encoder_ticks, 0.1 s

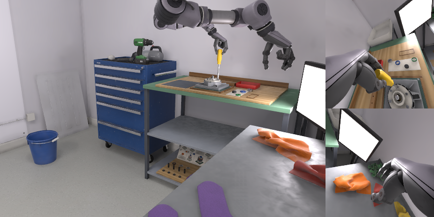R joints -21 28 114 11 -56 26, 380 -400 1120, 0 0 -100, 98 -18 0, 53, tips 15 13 124, 24 81 125, 5 81 126, -11 40 66, -27 38 59. L joints -5 28 102 37 -59 -11, 454 383 1111, -1 -4 -100, -97 26 0, 21, tips 15 -25 124, 22 -61 126, 5 -61 124, -12 -43 55, -28 -40 51. Torso joints 795. Base. Camera -215 -1330 1243, 15 95 -29, 99 -15 1
1804,2368,3350,2172,1407,2343,53,15,13,124,24,81,125,5,81,126,-11,40,66,-27,38,59,1987,2370,3208,2466,1379,1928,21,15,-25,124,22,-61,126,5,-61,124,-12,-43,55,-28,-40,51,795,0,0,2048

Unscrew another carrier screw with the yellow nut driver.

1804,2368,3350,2171,1407,2343,53,15,12,124,24,81,125,5,81,126,-11,40,66,-27,38,59,2077,2433,3106,2765,1251,1510,6,20,-63,108,20,-42,117,5,-41,113,-12,-43,55,-27,-40,51,795,0,0,2048
